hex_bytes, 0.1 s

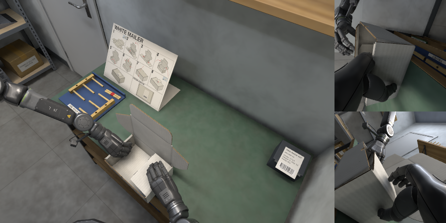R -32 777 270, -10 64 76, -61 -64 46, 66, tips 15 6 124, 22 87 126, 4 87 125, -12 87 122, -27 89 109. L -184 832 407, 46 83 33, -54 -3 84, 4, tips 15 -37 123, 20 -58 125, 5 -54 126, -12 -52 120, -28 -52 109. Base. Camera 862, 0 81 59, 100 0 0

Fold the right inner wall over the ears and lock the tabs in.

7FE80080A81D8087F3514800800800800800800800800800800800800800800800800800800800800800FF3800800800800800800800800800800800800800800800800800800
